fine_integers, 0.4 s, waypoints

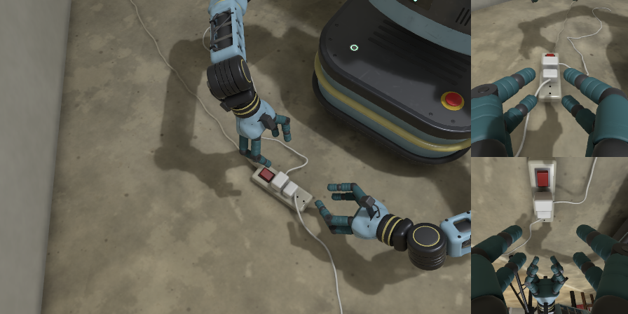R 437 -136 192, -5 41 -91, -100 -2 4, 60, tips 19 -38 131, 19 38 131, -19 37 131, -19 -37 131. L 445 33 140, 0 -90 -44, -100 0 0, 30, tips 19 23 131, 19 -23 131, -19 -23 131, -19 23 131. Camera 767 108 1020, -29 -32 -90, -63 77 -7
43738,-13553,19205,-20208,19921,4767,5972,1865,-3795,13105,1857,3797,13135,-1857,3743,13075,-1857,-3738,13074,44525,3333,14019,15374,-15295,9619,3030,1857,2312,13131,1857,-2338,13137,-1857,-2324,13109,-1857,2336,13087

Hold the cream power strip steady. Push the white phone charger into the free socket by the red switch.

done
